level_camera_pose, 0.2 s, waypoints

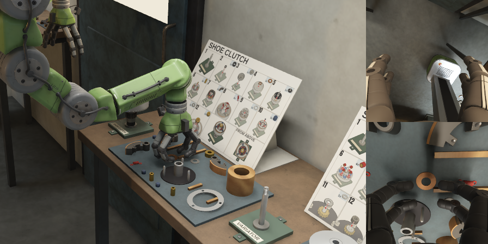R 19 749 1320, 4 100 -6, 82 0 58, 37, tips 19 -28 130, 18 25 129, -18 26 130, -18 -26 130. L -402 594 1815, 0 100 0, 82 0 -58, 126, tips 18 74 147, 18 -74 147, -18 -74 147, -18 74 147. Base. Camera 762, 2 43 90, 100 -5 0
R505687580504600494582500558037t500500500i500500500m500500500r500500500 L399649704500600500582500442126t500500500i500500500m500500500r500500500 B500500500

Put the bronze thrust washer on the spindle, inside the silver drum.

R505689580504600494582500558032t500506500i500498501m500497500r500503500
